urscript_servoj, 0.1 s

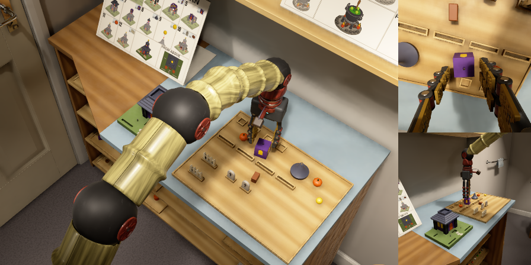R joints 21 45 20 58 0 57 -13, 738 -265 85, 1 0 -100, 14 99 0, 52. Torso joints 248. Base. Camera -185 -347 1305, 58 18 -80, 29 -96 0
servoj([0.3614, 0.7861, 0.3436, 1.0106, 0.0051, 0.9909, -0.2266])
rq_move(154)
set_torso([0.248])
set_base([0.000, 0.000, 0.0000])

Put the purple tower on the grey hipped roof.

servoj([0.3618, 0.8129, 0.3482, 0.9990, 0.0046, 0.9746, -0.2268])
set_base([0.000, 0.000, -0.0001])
